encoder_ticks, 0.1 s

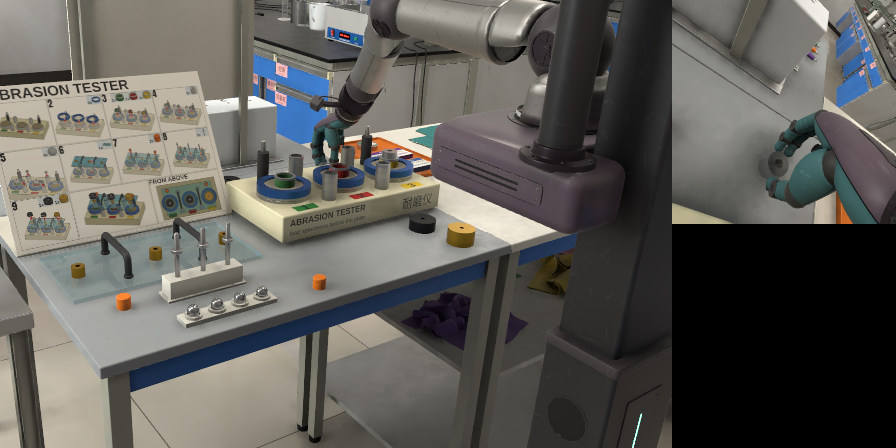R joints -1 89 -38 44 -99 -27 128, 782 -127 35, 0 0 -100, 100 -7 0, 33, tips 15 21 125, 24 69 126, 6 70 125, -10 40 66, -21 39 59. Torso joints 868. Base. Camera -577 876 584, 73 -56 -39, -59 -81 6
2032,3066,1621,2553,924,1744,3504,33,15,21,125,24,69,126,6,70,125,-10,40,66,-21,39,59,868,0,0,2048

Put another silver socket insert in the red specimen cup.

2034,3072,1623,2548,926,1747,3502,25,15,26,125,24,63,126,6,65,125,-10,40,66,-21,39,60,868,0,0,2048
